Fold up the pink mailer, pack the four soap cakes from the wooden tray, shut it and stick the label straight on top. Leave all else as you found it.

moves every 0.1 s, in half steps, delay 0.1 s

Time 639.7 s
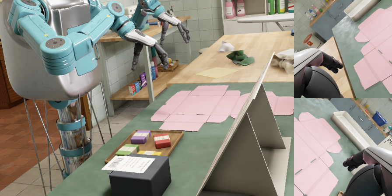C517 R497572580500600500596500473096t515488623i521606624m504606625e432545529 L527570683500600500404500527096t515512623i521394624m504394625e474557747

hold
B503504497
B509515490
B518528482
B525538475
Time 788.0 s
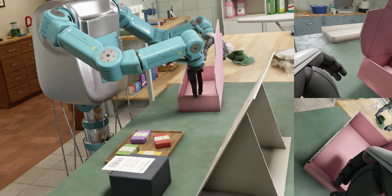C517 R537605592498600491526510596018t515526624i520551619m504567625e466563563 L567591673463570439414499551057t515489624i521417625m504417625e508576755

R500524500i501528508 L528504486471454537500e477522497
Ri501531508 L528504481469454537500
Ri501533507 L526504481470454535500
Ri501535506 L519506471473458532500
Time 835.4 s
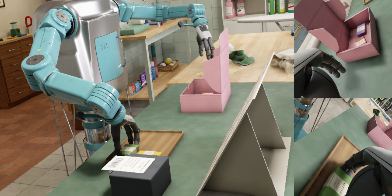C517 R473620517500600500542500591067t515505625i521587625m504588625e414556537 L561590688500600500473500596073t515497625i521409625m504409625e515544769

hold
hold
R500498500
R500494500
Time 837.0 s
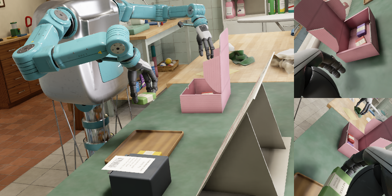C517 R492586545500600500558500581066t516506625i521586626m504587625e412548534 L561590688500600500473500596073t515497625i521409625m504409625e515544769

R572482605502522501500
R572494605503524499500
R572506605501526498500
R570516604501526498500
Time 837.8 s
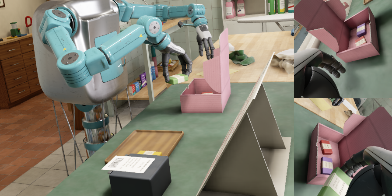C517 R522586589500600500583500556066t516506625i521586626m504587625e442560544 L561590688500600500473500596073t515497625i521409625m504409625e515544769

R569538602501528498500e580526567
R569536602501528498500
R570526600498528499500
R570516600498528499500
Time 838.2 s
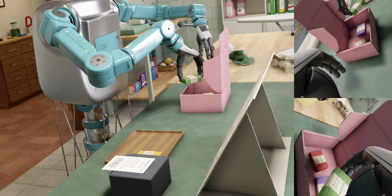C517 R537593611500600501592500538066t516506625i521586626m504587625e460565559 L561590688500600500473500596073t515497625i521409625m504409625e515544769

R561516590498526499500
R552526572500522500500
R536544544500514500500
R520564515
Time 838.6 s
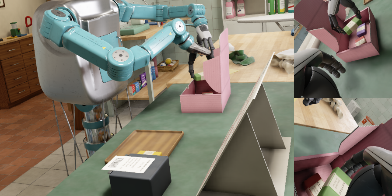C517 R550597630499600500598501521066t516506625i521586626m504587625e473566577 L561590688500600500473500596073t515497625i521409625m504409625e515544769

R509570500
R504558495 L500500500
R501544498t500528497i500482498
R500534500
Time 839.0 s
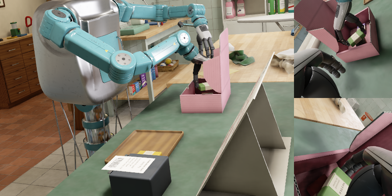C517 R553609632499600500598501518066t516506625i521586626m504587625e472571582 L561590688500600500473500596073t515497625i521409625m504409625e515544769

R500522500
R501510498
R498504499
hold
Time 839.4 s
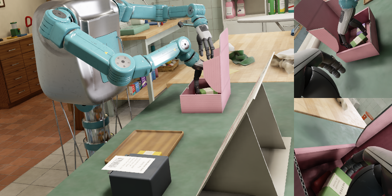C517 R553614632500600500598500519066t515506625i521586625m504587625e471573583 L561590688500600500473500596073t515497625i521409625m504409625e515544769

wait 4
R500502500
Rt502528497
hold
hold
Rt501514500i500491500m500495500
Rt499500500i500499500m500499500
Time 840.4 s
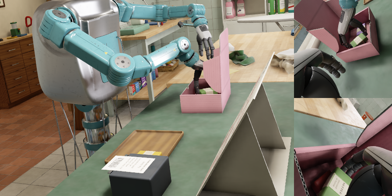C517 R553615632500600500598500519067t515504625i521587625m504587625e471573583 L561590688500600500473500596073t515497625i521409625m504409625e515544769

Rt500499500i500501500m500501500
Rt500499500i500502500m500502500
Rt500499500i500502500m500503500
Rt500498500i500503500m500503500
Rt500492500i500509500m500508500
R500500500i500510500m500509500
Ri500507500
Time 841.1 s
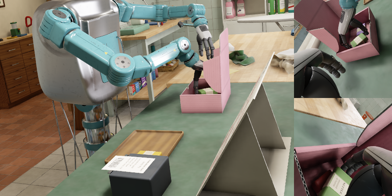C517 R553615632499600500598501518081t514498625i521594626m504594625e471573583 L561590688500600500473500596073t515497625i521409625m504409625e515544769

Rt501498500
hold
hold
R500480500
R500444500e512476488
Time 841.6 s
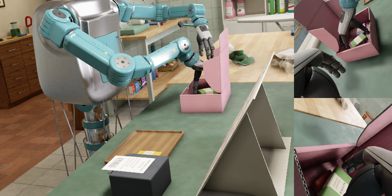C517 R553615632499600500598501518090t515494625i521599625m504599625e471573583 L561590688500600500473500596073t515497625i521409625m504409625e515544769

R491422490500502500500e510470476
R473424473500506500500e495476461
R451444448500508500500
R430470426500512500500
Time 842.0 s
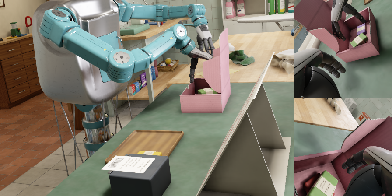C517 R549600628500600500599500516089t515494625i521599625m504599625e472568578 L561590688500600500473500596073t515497625i521409625m504409625e515544770

R417492410500514500500
R418498402499514502500
R423498397499514502500
R426498394501516503500
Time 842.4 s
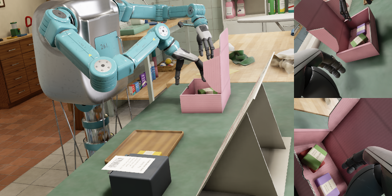C517 R532597609501600500600499506089t515494625i521599625m504599625e458570562 L561590688500600500473500596073t515497625i521409625m504409625e515544769

R429500391501516503500e406482429
R435502389499514502500e404472435
R439502389499514502500
R443500386499514502500
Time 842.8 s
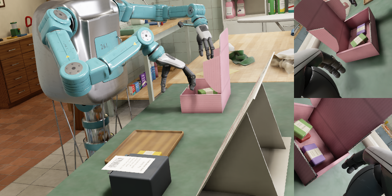C517 R518597586500600500600500495089t515494625i521599625m504599625e438567547 L561590688500600500473500596073t515497625i521409625m504409625e515544769

R445500385500514500500
R448502384500514500500
R449502382499516502500
R451502381499514502500
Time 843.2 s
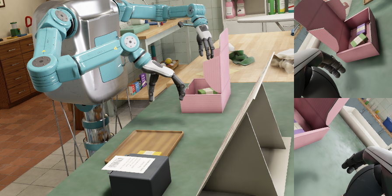C517 R507597561500600500599500485089t515494625i521599625m504599625e418558538 L561590688500600500473500596073t515497625i521409625m504409625e515544769

R453504382500514500500
R453504382500514500500
R451502381500514500500
R450502383500514500500
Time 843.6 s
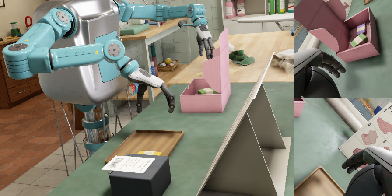C517 R497598536500600500597500475089t515494625i521599625m504599625e402546535 L561590688500600500473500596073t515497625i521409625m504409625e515544769

R452502385500514500500
R453502386500514500500
R454502391498512499500
R454502400497512501500
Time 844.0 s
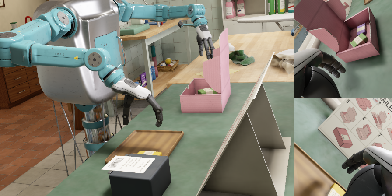C517 R487598512500600501594500466089t515494625i521599625m504599625e395536535 L561590688500600500473500596073t515497625i521409625m504409625e515544769

R465502426499508502500
R482502466500504500500
hold
R500500500
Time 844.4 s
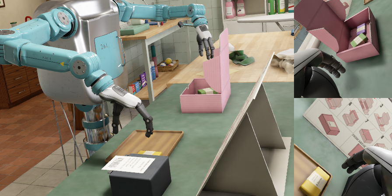C517 R481598500500600500592500461089t515494625i521599625m504599625e394534535 L561590688500600500473500596073t515497625i521409625m504409625e515544769

hold
R504504502
R519524511
R536546518500502500500
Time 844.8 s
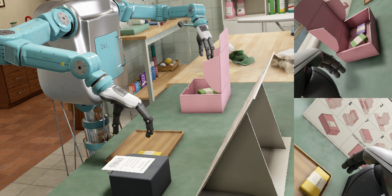C517 R481599500500600500592500461089t515494625i521599625m504599625e394534535 L561590688500600500473500596073t515497625i521409625m504409625e515544769

R538558518
R531556513500502500500
R520550509e521532502
R509544504e514520502
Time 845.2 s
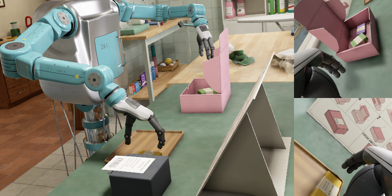C517 R489611503500600500592500460089t515494625i521599625m504599625e399544535 L561590688500600500473500596073t515497625i521409625m504409625e515544769

R502540501
R500536500
R499524502
hold
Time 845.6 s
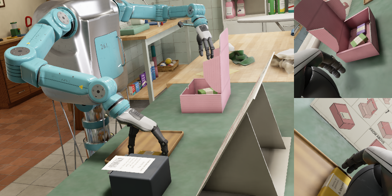C517 R489619504500600500592500460089t515494625i521599625m504599625e402549536 L561590688500600500473500596073t515497625i521409625m504409625e515544769

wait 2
Rt500502500i500497500m500497500
Rt500508500i500492500m500492500
Rt500511500i500488500m500493500
Rt500511500i500489500m500501500
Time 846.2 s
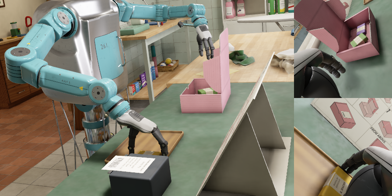C517 R489619504500600500592500460084t516497625i521595626m504598625e402549536 L561590688500600500473500596073t515497625i521409625m504409625e515544769

Rt499503500i500489500
Rt500503500i500497500m500498500
Rt500514500i500492500m500491500
Rt502526499i500487500m500488500
